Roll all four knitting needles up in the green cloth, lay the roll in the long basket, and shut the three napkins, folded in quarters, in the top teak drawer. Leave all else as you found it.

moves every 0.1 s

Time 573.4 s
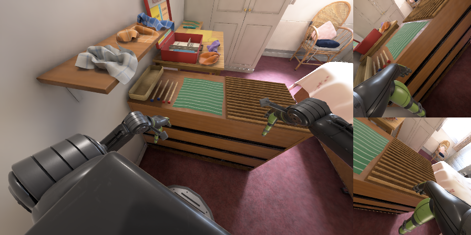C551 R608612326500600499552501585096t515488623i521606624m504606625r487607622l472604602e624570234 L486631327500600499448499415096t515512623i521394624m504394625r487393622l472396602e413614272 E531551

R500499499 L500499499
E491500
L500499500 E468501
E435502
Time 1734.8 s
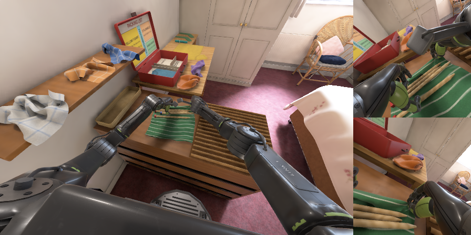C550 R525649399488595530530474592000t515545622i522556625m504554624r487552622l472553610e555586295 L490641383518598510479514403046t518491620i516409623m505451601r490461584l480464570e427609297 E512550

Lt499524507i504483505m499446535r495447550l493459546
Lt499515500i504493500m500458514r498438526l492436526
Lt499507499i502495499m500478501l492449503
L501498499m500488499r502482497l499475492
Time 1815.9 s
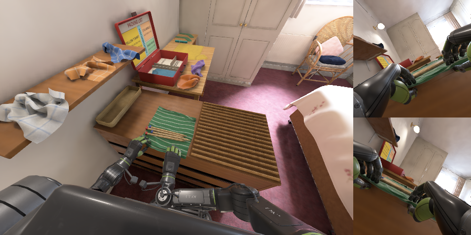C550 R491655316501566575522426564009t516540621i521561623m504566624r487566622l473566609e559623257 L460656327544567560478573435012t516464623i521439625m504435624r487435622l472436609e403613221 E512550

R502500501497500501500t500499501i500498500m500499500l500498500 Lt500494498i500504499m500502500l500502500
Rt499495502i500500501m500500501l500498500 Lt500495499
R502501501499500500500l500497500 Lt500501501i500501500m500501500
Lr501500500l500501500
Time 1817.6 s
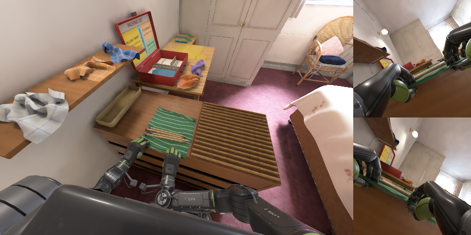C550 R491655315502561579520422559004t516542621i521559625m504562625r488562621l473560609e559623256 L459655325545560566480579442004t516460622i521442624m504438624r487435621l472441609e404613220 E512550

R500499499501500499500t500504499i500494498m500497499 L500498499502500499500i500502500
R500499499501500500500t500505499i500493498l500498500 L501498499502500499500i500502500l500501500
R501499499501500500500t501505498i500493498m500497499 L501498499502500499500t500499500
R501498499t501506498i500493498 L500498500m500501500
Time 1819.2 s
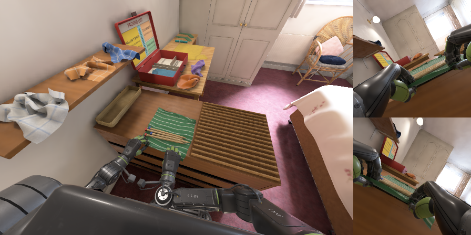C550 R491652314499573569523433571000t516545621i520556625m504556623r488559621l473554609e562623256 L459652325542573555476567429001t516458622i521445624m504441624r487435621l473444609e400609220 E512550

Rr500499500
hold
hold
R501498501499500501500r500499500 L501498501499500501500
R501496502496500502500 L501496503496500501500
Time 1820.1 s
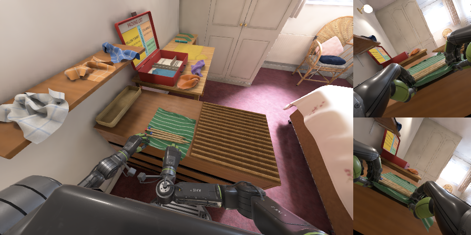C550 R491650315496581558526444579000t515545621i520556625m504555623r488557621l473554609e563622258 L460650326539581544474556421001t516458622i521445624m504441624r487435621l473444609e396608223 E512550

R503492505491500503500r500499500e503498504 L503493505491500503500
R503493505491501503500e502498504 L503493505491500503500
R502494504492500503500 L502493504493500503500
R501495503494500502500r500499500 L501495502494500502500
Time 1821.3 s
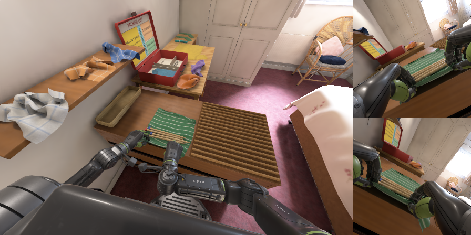C550 R491646319492588546528457586000t515545621i520556625m504555623r488554621l473554609e564620262 L459646330534588532471542414001t516458622i521445624m504441624r487435621l473444609e391606233 E512550

Rr500499500
hold
hold
R503496503497500501500r500499500 L502497503498500501500
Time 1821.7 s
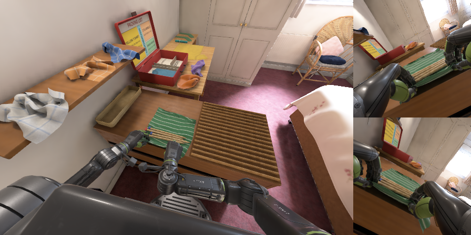C550 R491647319492588546528457586000t515545621i520556625m504555623r488553621l473554609e564620262 L459646330534588532471542414001t516458622i521445624m504441624r487435621l473444609e391606233 E512550

R504492506494500502500 L503495506495500502500
R504489509493500502500 L504493509493500502500
R504488510492500503500r500499500 L504492509492500503500t500498500
R505487510491500503500 L504492510491500503500
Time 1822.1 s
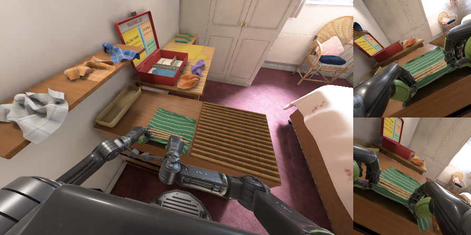C550 R492642323488593535530469590000t515545621i520556625m504555623r488552621l473554609e565619264 L460644333531593522470531410001t516458622i521445624m504441624r487435621l473444609e390606241 E512550

R505488510491500503500 L504493510490500503500
R505491511491500503500r500499500 L504494510490500503500
R505494511491500503500 L504495509491500503500t500498499
R505496510492500503500 L504497509492500503500
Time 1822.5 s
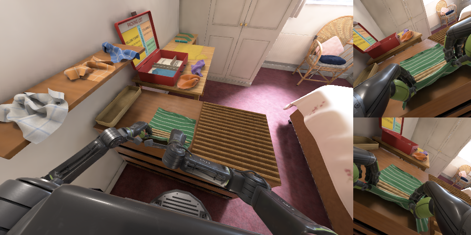C550 R494639326484596524531482593000t515545621i520556625m504555623r488551621l473554609e565617267 L461642336527596510469518407000t516458622i521444624m504441624r487435621l473444609e389605253 E512550

R505498510492500502500e500494508 L503498509492500503500
R504499510492500502500e500494509 L503499509492500503500
R504499510493500503500e499495507 L503499509493500503500
R504499510493501503500e499496506 L503499508493500503500
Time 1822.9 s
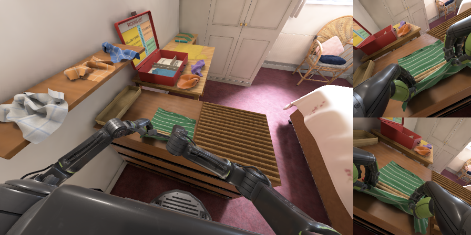C550 R495639331480597511531496595000t515545621i520556625m504555623r488551621l473554609e565615270 L463642340522597497469505405000t516458622i521444624m504441624r487435621l473444609e391605263 E512550

R504499509493500502500 L503498507493500502500
R504499508494500502500 L503498507494500502500
R504499508495500502500 L503498507494500502500
R504500507495500502500 L503499506495500502500
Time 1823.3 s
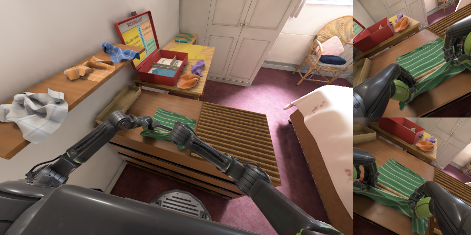C550 R496640334477597502531505595000t515545621i520556625m504555623r488551621l473554609e565613273 L463642343520597488469494405000t516458622i521444624m504441624r487435621l473444609e394606270 E512550

R503502507496500502500 L503500505496500501500
R503504506496500501500 L503501505496500501500
R503505506496500501500 L503502505496500501500
R504505506497500501500 L502502505497500501500
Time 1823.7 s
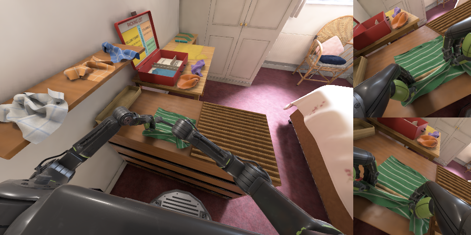C550 R497642337475597496531512594000t515545621i520556625m504555623r488551621l473554609e564612274 L464643345518597482469488406000t516458622i521444624m504441624r487435621l473444609e397606275 E512550

R503506506497500501500 L502503505497500501500
R503506505497500501500 L502503504497500502500
R503505504498500501500 L502503503
R502504503499500501500 L502502503499500501500
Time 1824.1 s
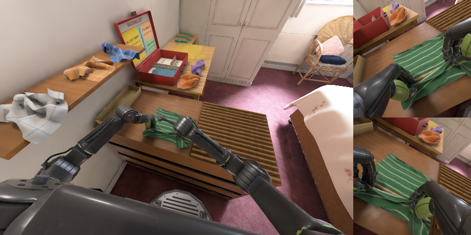C550 R498645339474596492531516594000t515545621i520556625m504555623r488551621l473554609e564612274 L465645347516596478469484406000t516458622i521444624m504441624r487435621l473444609e400607278 E512550

R502503502499501501500 L501501502
L501500501499500500500
R501499500500500500500
R500499499
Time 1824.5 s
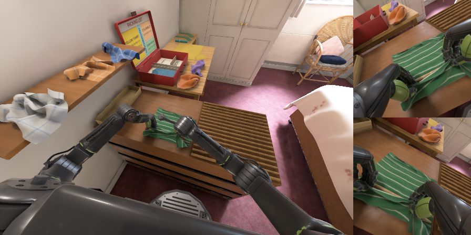C550 R498646340473596491531517593000t515545621i520556625m504555623r488551621l473554609e563612275 L465646348516596477469482407000t516458622i521444624m504441624r487435621l473444609e401607279 E512550

hold
hold
hold
R501498499 L500498498
R501498498
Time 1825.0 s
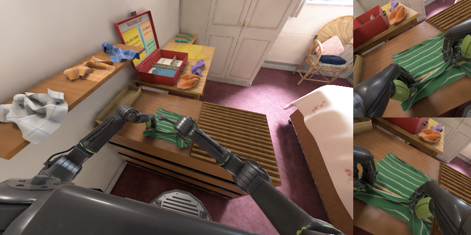C550 R498646340473596491531517593000t515545621i520556625m504555623r488551621l473554609e563612275 L465646348516596477469483407000t516458622i521444624m504441624r487435621l473444609e401607279 E512550

L500498498
hold
hold
hold
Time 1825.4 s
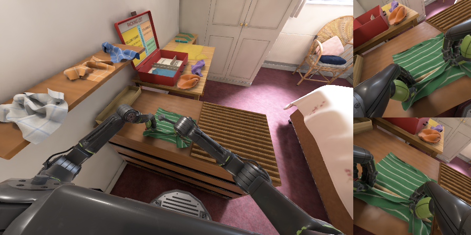C550 R498645339473596491531517593000t515545621i520556625m504555623r488551621l473554609e563612274 L465645347516596477469483407000t516458622i521444624m504441624r487435621l473444609e400607279 E512550

R500499498501500500500 L500499498501500500500
R499499497502500499500 L499499496503500499500
R499499495503500499500 L499499495504500499500
R499499495503500499500 L499498494504500499500
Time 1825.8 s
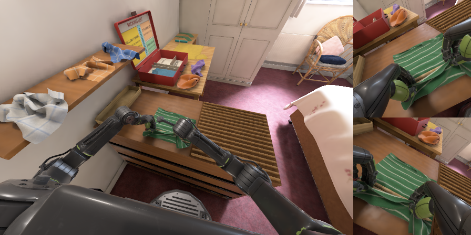C550 R498645338475597494531514594000t515545621i520556625m504555623r488551621l473554609e564612274 L465645346517597481469487406000t516458622i521444624m504441624r487435621l473444609e399607276 E512550

R500500495504500499500 L499499494504500499500
R500500494504500499500 L499499494505500499500
R499500494504500499500 L499499494504500499500
R499499495504500499500 L499499494504500498500
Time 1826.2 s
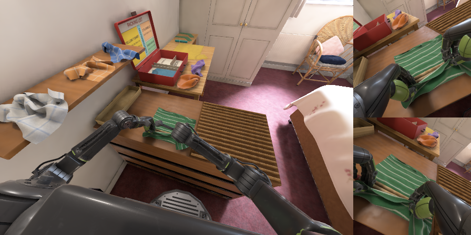C550 R497646337476597500532508595000t515545621i520556625m504555623r488551621l473554609e564614272 L464645344519597487469493405000t516458622i521444624m504441624r487435621l473444609e396607272 E512550

R500500496 L499499496
R500500497502500499500 L500499496502500499500
hold
hold
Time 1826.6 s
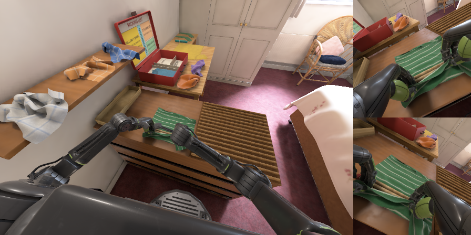C550 R497646336477597502532505595000t515545621i520556625m504555623r488551621l473554609e564614271 L464646343520597489469496405000t516458622i521444624m504441624r487435621l473444609e395607269 E512550

hold
L500499499
Rt501508497i500490497
R501499500t501507497i500491497 L501499500501500500500
R501499500501500500500t501506498i500492497m500500501 L501499501
R501499501t501500500i500496498m500502501r499504500l500503500 L501499501t500502501i500500501r500502500l500498500
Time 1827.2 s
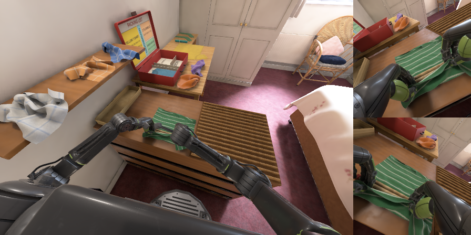C550 R497646337477597503532504595000t516545621i521556625m504555624r488551621l473554609e564614271 L464646344520597490469497405000t516458622i521444624m504441624r487435621l473444609e395607269 E512550

R501499501501500500500t500491503i500503500m500505502r499509500l500507500 L501499502501500500500t499508502i500496501m500498501l500494500
R502499502501500500500t499487503i500505500m500506501r500509500 L502499502t499510502i500494501r500502500l500494500
R502499501502500500500t500486502i500508501m500506501r500510501l500508500 L502499501501500500500t500510501i500493500m500496501r500499500l500493500
R502499501t500492500m500504500l500506500 L501499501l500495500
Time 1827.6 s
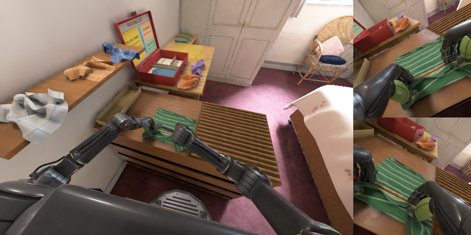C550 R498646338478597505532503595014t515533624i521561625m504562625r488561621l473562609e565614271 L464646345521597491469498405014t515468624i521439625m504438625r487437621l472437609e396607270 E512550

R501499501502500499500t500494500i500505500m500505500r500506500l500507500 L501499501501500500500t500505500i500495500m500495500r500496500l500494500
R501499502502500499500t500497500r500503500 L502499502502500499500
R501499502502500499500t500497500i500503500m500503500r500502500 L502499502502500499500t500503500i500497500m500497500l500497500
R501499501503500499500t500499500r500501500e503498502 L501499501503500499500
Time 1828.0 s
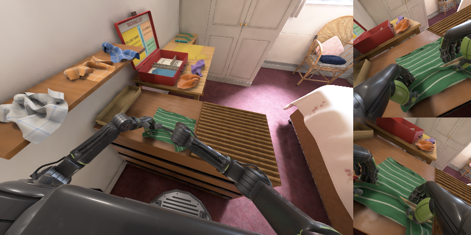C550 R498646339479598508532499595025t515527624i521567625m504567625r487567622l473569609e565614271 L465646346522597494469501405024t515473624i521433625m504433625r487433621l472431609e396608270 E512550

R501499501505500499500t500499500m500501500r500502500l500501500 L501498501504500499500i500499500m500499500r500499500l500499500
R501499501506500499500r500501500 L501498500505500499500
R501499501505500498500t500499500i500501500m500501500r500501500l500502500 L501498501506500498500t500501500i500499500m500499500r500498500l500499500
R501499501504500499500 L501499501505500498500
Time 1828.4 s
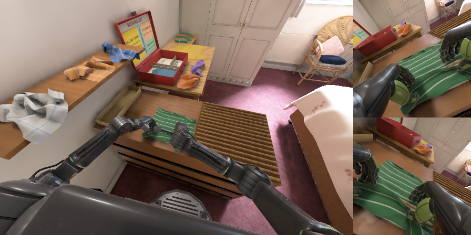C550 R498646340482597515532491595027t515526624i521568625m504568625r487568622l473571609e566614271 L465646347524597501469509405026t515474624i521432625m504432625r487432621l472430609e396608267 E512550

R501499501503500499500 L501498501
R502498501501500500500 L501497500
R502495501 L502495500
R501492500499500500500 L501493500
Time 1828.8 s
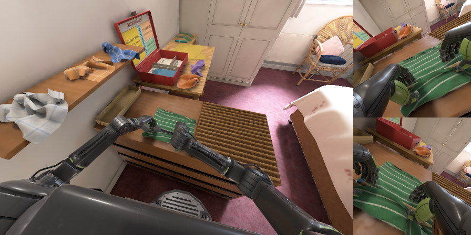C550 R499645341482597516531490594027t515526624i521568625m504568625r487568622l473571609e566614271 L465644348524597502469510406027t515474624i521432625m504432625r487431621l472430609e396608267 E512550

R501490500498500500500 L501492500499500501500
R501489501 L501491501498500501500
R501491501499500501500 L501492500
R500493500 L501493500499500500500
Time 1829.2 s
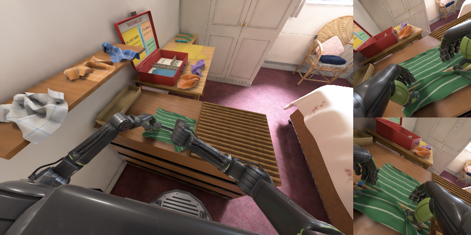C550 R499642341481597514531493595027t515526624i521568625m504568625r487568622l473571609e566613273 L465642348524597500469508405027t515474624i521432625m504432625r487431621l472430609e396607269 E512550

R501494499 L501494500
R501496499
hold
hold
R500500492502500499500t500498500i500501500m500501500r500501500
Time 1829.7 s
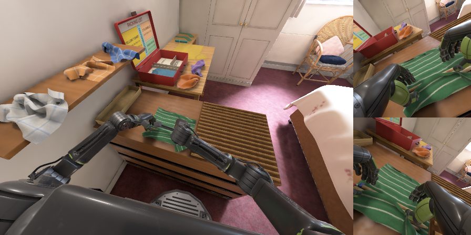C550 R499641341481597514532493595027t515526624i521568625m504568625r487568622l473571609e566613273 L465641348524597500469507405027t515474624i521432625m504432625r487431621l472430609e396607270 E512550

R500501484504500498500i500502500m500502500r500502500l499502500
R500502478506500497500
R500502476507500496500t500498500i500502500m500502500r500502500e505506489
R499503475508500496500l500501500e504506489
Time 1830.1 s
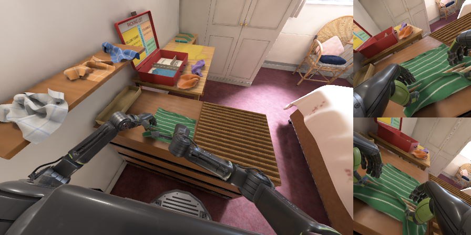C550 R499642333485596522531483594031t515524624i521570625m504570625r487571622l472573609e567616269 L465641348524597500469507405027t515474624i521432625m504432625r487431621l472430609e396607270 E512550

R499504475508500496500t500498500i500502500m500502500r500502500l500502500e503507488
R500504476508500496500i500501500m500501500e502508488
R501503480508500497500t500498500i500501500m500501500e502506489
R501505483507501497500e502505490
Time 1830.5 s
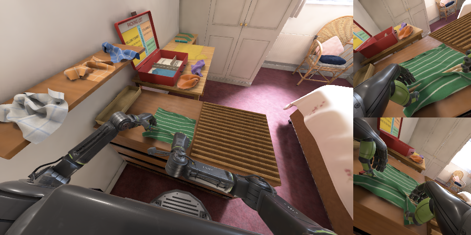C550 R499643324491594534530470591035t515522624i521572625m504572625r487572622l472575609e569619263 L465641348524597500469507405027t515474624i521432625m504432625r487431621l472430609e396607270 E512550

R501506486507501497500i500501500m500501500r500501500l500501500
R502507487507500496500
R502507487507500497500t500499500i500501500m500501500r500501500l500501500
R502507488507500498500i500501500m500501500r500501500l500501500
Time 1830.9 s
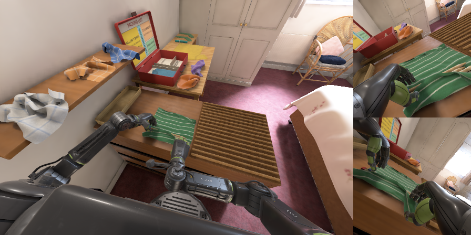C550 R499646319495590544529459587037t515521624i521573625m504573625r487573622l472576609e570621259 L465641348524597500469507405027t515474624i521432625m504432625r487431621l472430609e396607270 E512550

R502508490506500497500t500498500i500501500m500501500r500501500l500501500
R501508493506500497500i500501500m500501500r500501500l500501500
R501508495505500498500
R501508497504500499500
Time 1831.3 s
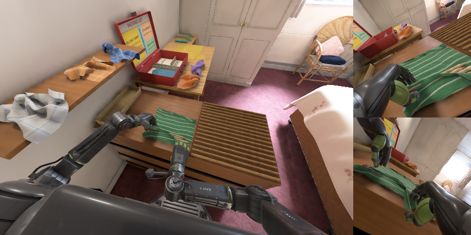C550 R500649316499586551527451583040t514519624i521574626m504574625r487574622l472577609e570622257 L465641348524597500469507405027t515474624i521432625m504432625r487431621l472430609e396607270 E512550

R501509498503500499500
R500509499503500499500
R500509499503500499500e498501501
R500508499503500500500
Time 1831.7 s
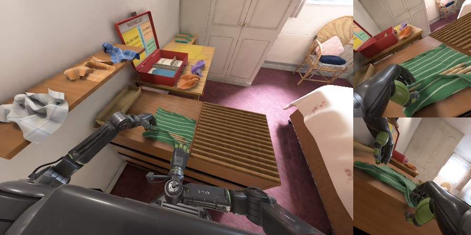C550 R500654316500583556526446580040t514519624i521574626m504574625r487575622l472577609e569623256 L465641348524597500469507405027t515474624i521432625m504432625r487431621l472430609e396607270 E512550

R501505499503500500500
R500503499503500499500
R500502498503500499500t501501500
R500502497503500499500m500499500
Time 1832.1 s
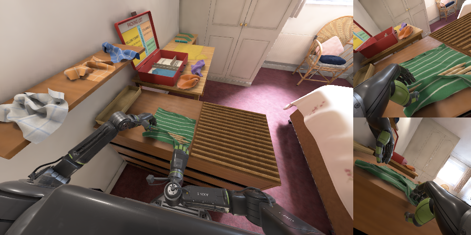C550 R500655316501580560526442577040t515519624i521574626m504575625r487575622l472577609e569623255 L465641348524597500469507405027t515474624i521432625m504432625r487431621l472430609e396607270 E512550

R500502497503500499500i500499500m500499500r500497500l500497500
R499501496503500499500t500504500i500497500m500497500r500494500l500494500
R499501495503500499500t500507499i500496499m500497499
R499501495504500499500t500499501i500501500m500498500r500500499l500502500
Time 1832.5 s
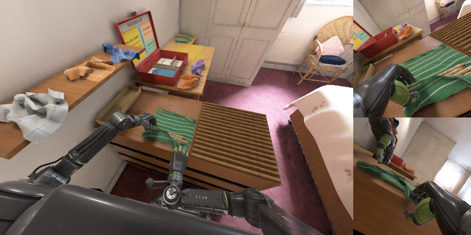C550 R499655314503577564524437574035t515523624i521571625m504574625r487573622l472572609e568624254 L465641348524597500469507405027t515474624i521432625m504432625r487431621l472430609e396607270 E512550

R499502495504500499500t500497501i500501500m500498500
R499502495503500499500
R500501495503500499500m500497499
R500501496m500496499
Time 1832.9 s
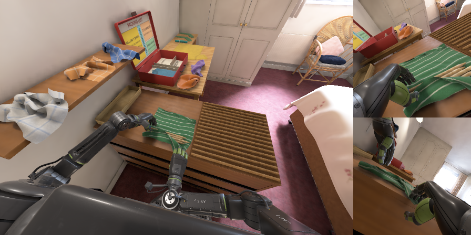C550 R499656312504573568523433570038t515521625i521573625m504575626r487573621l473575609e567624253 L465641348524597500469507405027t515474624i521432625m504432625r487431621l472430609e396607270 E512550

R499500496502500500500t500501500m500495499r500500501
R499500497502500499500
R500500497m500495499l500499500
R501501498501500500500m500495499
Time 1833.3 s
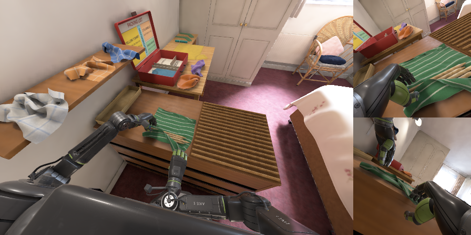C550 R498656311505571570522431569037t515522625i521573625m504573625r487573622l473575609e566625252 L465641348524597500469507405027t515474624i521432625m504432625r487431621l472430609e396607270 E512550

hold
R501500500
Rm500495499
hold
R501499500m500495499
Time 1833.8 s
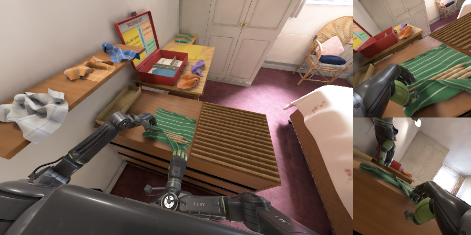C550 R498656311505570571522430568036t515522625i521573625m504573625r487573622l473575609e566625252 L465641348524597500469507405027t515474624i521432625m504432625r487431621l472430609e396607270 E512550

R503497500
R504496499
R505495499501500500500
R505496500503500499500i500499500m500500501r500499500
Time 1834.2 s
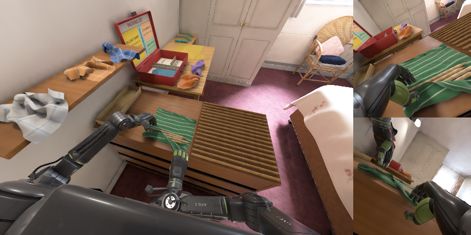C550 R500654311505570571522430567034t515522625i521572625m504568625r487573622l473575609e567625252 L465641348524597500469507405027t515474624i521432625m504432625r487431621l472430609e396607270 E512550

R504500501505500498500m500502501
R504503501508500498500t500502499i500498500r500498500l500498500e498499503
R504504501510500498500t500502500e496501499
R504505502509500497500t500503500m500499500r500498500l500498500e496502495
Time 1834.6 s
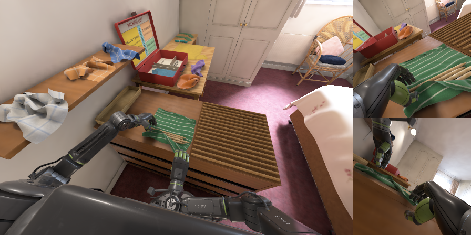C550 R501656312508560579519421558032t515523624i521571625m504570625r487571622l473573609e567625252 L465641348524597500469507405027t515474624i521432625m504432625r487431621l472430609e396607270 E512550

R504505501507500498500t500507498i500498499m500497499
R503502501505500499500t500503500i500499500m500499500r500493500l500494500
R501500501t500508498i500495499m500497499l500494500
R501499501499500500500t500497501i500500501m500499500r500497500l500497500
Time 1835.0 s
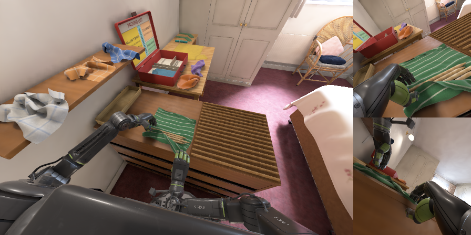C550 R502656313509555583518417554023t515530623i521567625m504568625r487568622l473567609e566625251 L465641348524597500469507405027t515474624i521432625m504432625r487431621l472430609e396607270 E512550

R501499501497500501500t500503500i500499500m500498500r501496499l500498500
R501499501497500501500t501507498i500497499m500497499
R501499501497500501500t501516496i500492498m500494499r500496499l500498500
R501498501t499499501i500498501m500496500l500499500
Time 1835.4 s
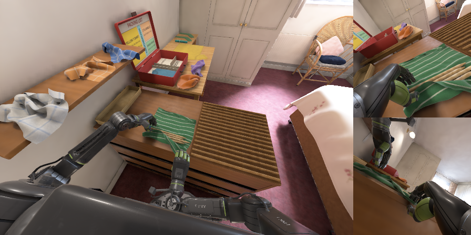C550 R502656313508559581519420556010t516539621i521563624m504566625r487566622l473566609e567625252 L465641348524597500469507405027t515474624i521432625m504432625r487431621l472430609e396607270 E512550

R501498500498500501500i500499502
Rt499491502i500501501m500499500r500496500l500498500
R501499499t500503499i500498499m500498499r500495500l500496500
R501498499t500501501i500497500m500496500r500497500l500499500
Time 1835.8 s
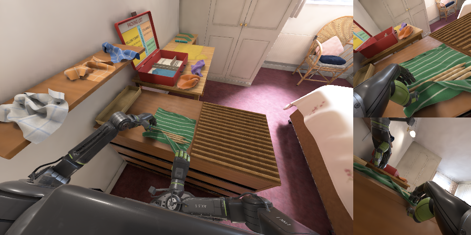C550 R502655313508560580519420558015t515533623i521563625m504564625r487563622l473563609e567625252 L465641348524597500469507405027t515474624i521432625m504432625r487431621l472430609e396607270 E512550

R500498498501500500500t501504499i500496499m500499499r500495499l500497500
R500498498t500500501i500497500m500496500r501497499l500499500
R500498498501500499500t500503499m500499500r501496500l500496500
R500498498501500499500t500505499i500498500m500499500
